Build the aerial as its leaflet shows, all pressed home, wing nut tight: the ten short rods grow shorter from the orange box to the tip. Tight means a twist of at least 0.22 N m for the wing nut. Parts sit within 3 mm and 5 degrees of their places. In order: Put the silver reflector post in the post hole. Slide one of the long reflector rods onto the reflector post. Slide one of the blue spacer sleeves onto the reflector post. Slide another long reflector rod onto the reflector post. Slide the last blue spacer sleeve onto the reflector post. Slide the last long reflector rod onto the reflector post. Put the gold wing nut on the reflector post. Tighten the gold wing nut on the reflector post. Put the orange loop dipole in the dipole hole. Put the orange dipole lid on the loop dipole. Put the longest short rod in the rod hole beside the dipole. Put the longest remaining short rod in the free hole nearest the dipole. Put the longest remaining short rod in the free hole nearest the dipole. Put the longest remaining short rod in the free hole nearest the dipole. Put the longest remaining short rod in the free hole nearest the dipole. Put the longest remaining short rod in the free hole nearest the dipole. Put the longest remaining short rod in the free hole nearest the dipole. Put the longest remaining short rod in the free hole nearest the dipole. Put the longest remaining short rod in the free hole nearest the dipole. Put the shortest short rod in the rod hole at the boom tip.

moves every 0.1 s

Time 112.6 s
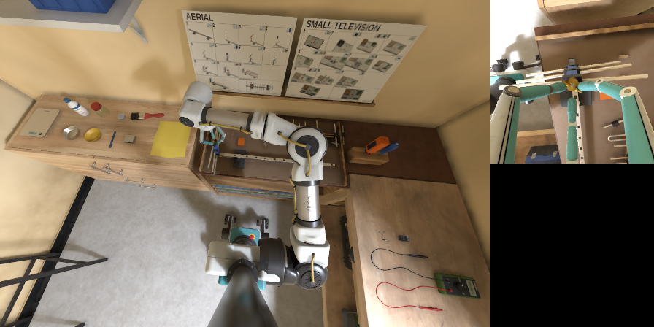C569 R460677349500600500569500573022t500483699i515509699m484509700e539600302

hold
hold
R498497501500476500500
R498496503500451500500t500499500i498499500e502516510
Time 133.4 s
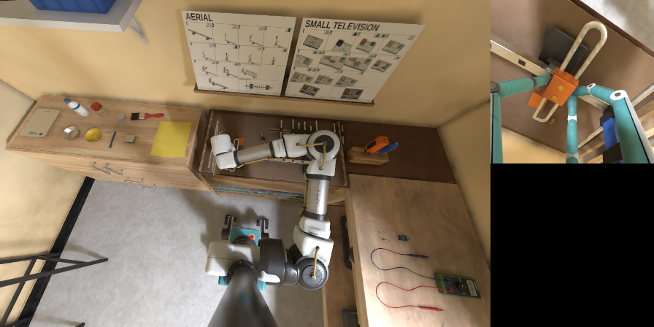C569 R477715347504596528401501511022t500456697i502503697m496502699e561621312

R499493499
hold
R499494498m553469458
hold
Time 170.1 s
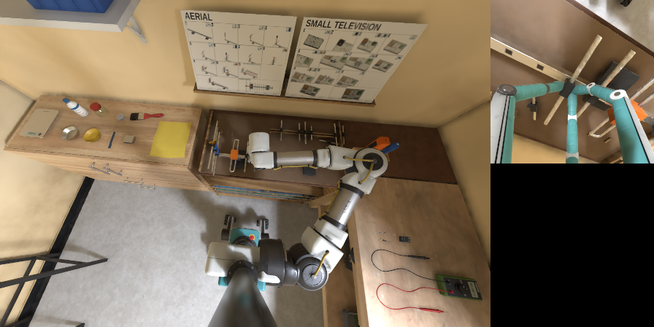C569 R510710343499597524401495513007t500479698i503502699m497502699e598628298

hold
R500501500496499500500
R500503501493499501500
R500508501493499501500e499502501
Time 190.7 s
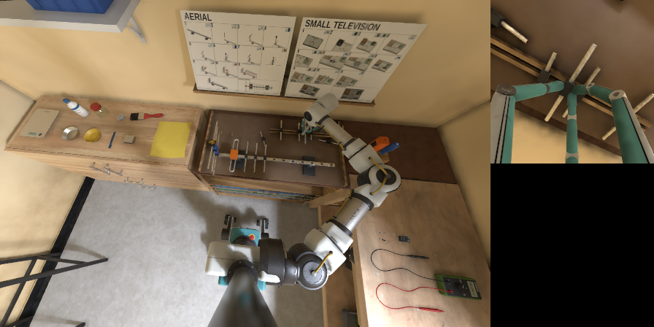C569 R587716384502599515401500510007t500479698i503502700m496502699e614640287

R459471453501500500500e518486477
R450475448
R443480446500499502500
R440484446500498503500
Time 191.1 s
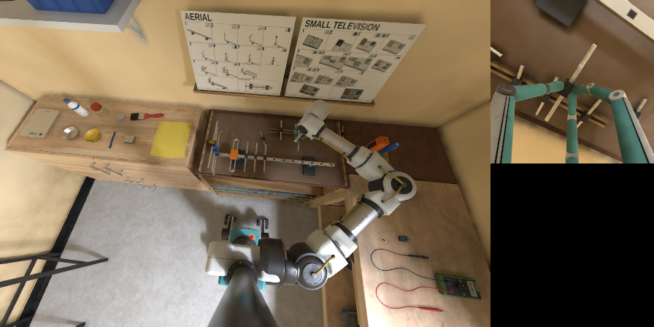C569 R570708368501599516401500510007t500479698i503502700m496502699e619636280

R439488446499498503500e505494492
R438492446498499503500e501493497
R437496448498500503500e496493503
R438501451498500503500e493494507
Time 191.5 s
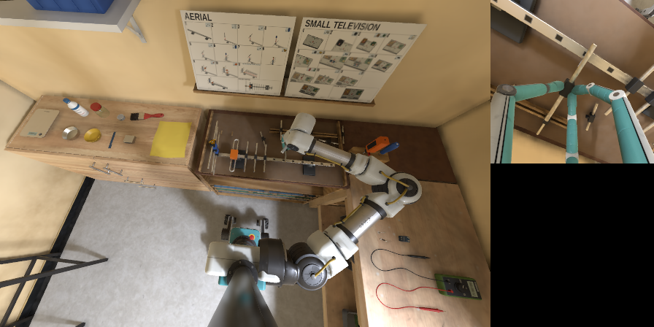C569 R550706350498599515400497509007t500479698i503502700m496502699e620633278

R448504459499501502500
R460505468
R476504481499501501500
hold
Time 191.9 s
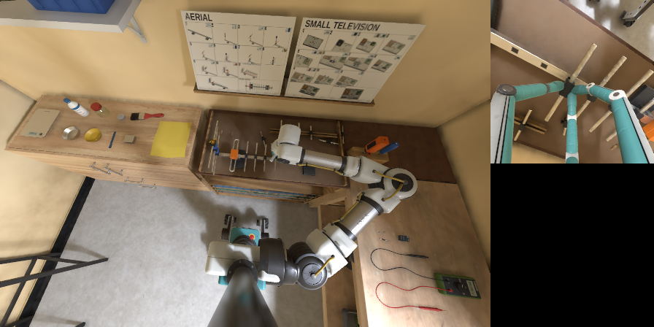C569 R537708341497599515401496510007t500479698i503502700m496502699e617632282

hold
hold
hold
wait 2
R499499500
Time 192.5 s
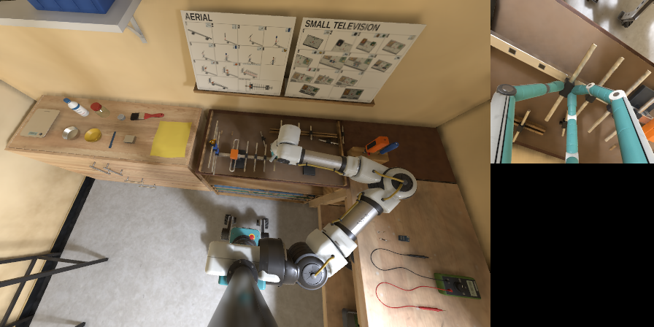C569 R537708340496599514401495510007t500479698i503502700m496502699e617632282

hold
hold
hold
R499505499
R499511499501500501500
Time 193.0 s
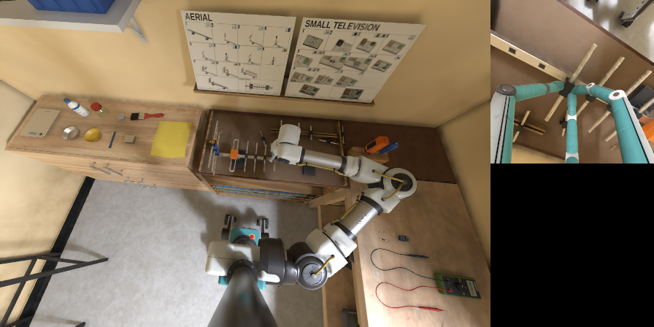C569 R537708341496599514401495510007t500479698i503502700m496502699e617632282

R499516499
R499514499
R499509498t500521493
hold
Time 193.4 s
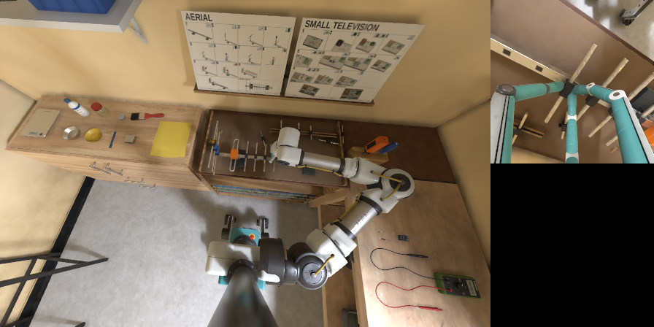C569 R537712341496599515401494510007t500479697i503502699m496502699e618635283

hold
hold
hold
R499500500
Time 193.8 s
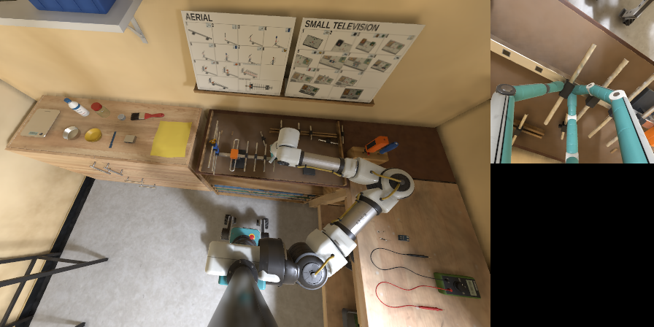C569 R537712341496599516401494510006t500479697i503502699m496502699e618635283

R499494500
R499493500
hold
hold
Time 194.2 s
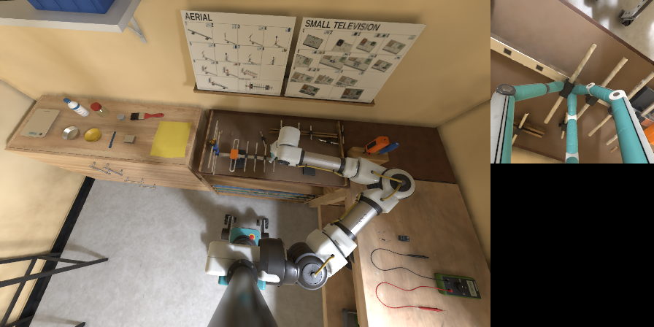C569 R537711341496599515401494510007t500479697i503502699m496502699e618634282

hold
R499498499
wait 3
R499498499
hold
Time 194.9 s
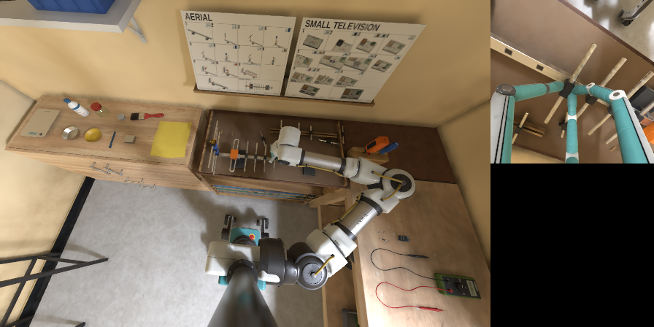C569 R537710341495599515401494510007t500479697i503502699m496502699e618634282

hold
R499502498498500500500
R500504498496500500500
R500508499496500500500
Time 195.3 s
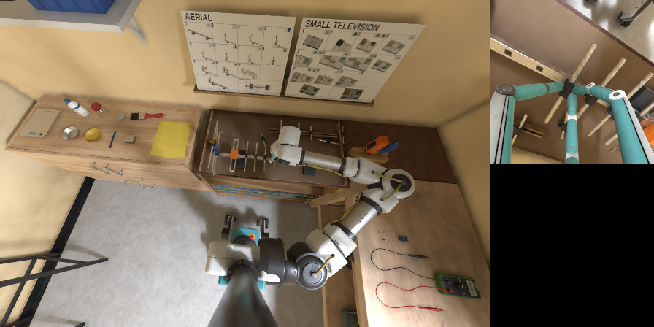C569 R537711340495599513401494510007t500479697i503502699m496502699e618634282

R499509500
R499508499
hold
hold
